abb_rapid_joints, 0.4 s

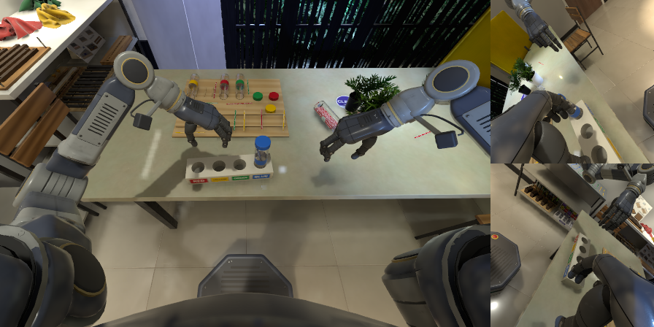R joints 74 83 -80 97 118 -86 -66, 394 -260 251, 0 1 -100, 1 100 1, 61, tips 15 9 124, 24 85 125, 6 85 125, -10 40 66, -21 39 60. L joints 42 65 -61 96 92 -91 -42, 438 100 253, 1 -1 -100, 0 100 -1, 70, tips 15 -4 124, 21 -89 126, 4 -89 125, -13 -89 121, -27 -91 109. Torso joints 572. Base. Head 0 57. Camera 99 -1 670, 54 0 -84, 0 -100 0
T_ROB_R: MoveAbsJ [74.2,82.5,-80.0,97.1,117.9,-85.5,-65.6], vmax, fine, tool0;
T_ROB_R: g_MoveTo 60.9;
T_ROB_R: Set_thumb [14.6,8.8,124.4];
T_ROB_R: Set_index [24.2,84.7,125.5];
T_ROB_R: Set_middle [6.2,84.6,125.0];
T_ROB_R: Set_ring [-10.1,39.8,65.7];
T_ROB_R: Set_little [-21.5,39.3,59.6];
T_ROB_L: MoveAbsJ [41.7,65.0,-61.1,95.9,92.0,-91.2,-41.7], vmax, fine, tool0;
T_ROB_L: g_MoveTo 69.9;
T_ROB_L: Set_thumb [15.0,-4.2,124.1];
T_ROB_L: Set_index [20.7,-89.3,125.5];
T_ROB_L: Set_middle [3.8,-89.0,125.4];
T_ROB_L: Set_ring [-12.9,-89.3,121.5];
T_ROB_L: Set_little [-27.5,-91.2,108.5];
Set_torso [572.0];
Set_base [0.0,0.0,0.0];
Set_head [0.0,57.3];

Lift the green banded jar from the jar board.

T_ROB_R: MoveAbsJ [73.9,82.5,-80.1,96.7,117.8,-85.6,-65.7], vmax, fine, tool0;
T_ROB_R: Set_thumb [14.5,8.7,124.4];
T_ROB_R: Set_middle [6.3,84.6,124.9];
T_ROB_R: Set_ring [-10.1,39.8,65.3];
T_ROB_R: Set_little [-21.3,39.3,59.7];
T_ROB_L: MoveAbsJ [41.5,65.0,-61.2,95.5,92.0,-91.2,-41.8], vmax, fine, tool0;
T_ROB_L: Set_thumb [15.2,-3.7,124.2];
T_ROB_L: Set_index [20.6,-88.8,125.5];
T_ROB_L: Set_middle [3.8,-89.2,125.4];
T_ROB_L: Set_ring [-12.9,-89.5,121.5];
T_ROB_L: Set_little [-27.5,-92.1,108.7];
Set_base [52.8,3.3,0.1];
Set_head [0.0,57.1];
